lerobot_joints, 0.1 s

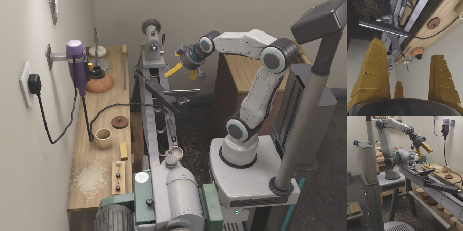R joints 50 -18 129 31 1, 279 -258 267, 40 -47 -78, 77 63 2, 101. Torso joints 539. Camera 456 995 1123, -10 -75 -66, -99 11 2
{"j1.pos": 49.6, "j2.pos": -18.0, "j3.pos": 128.5, "j4.pos": 30.9, "j5.pos": 1.4, "grip.pos": 100, "t1.pos": 538.7}

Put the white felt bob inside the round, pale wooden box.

{"j1.pos": 49.5, "j2.pos": -18.0, "j3.pos": 128.5, "j4.pos": 30.9, "j5.pos": 1.5, "grip.pos": 95, "t1.pos": 538.7}
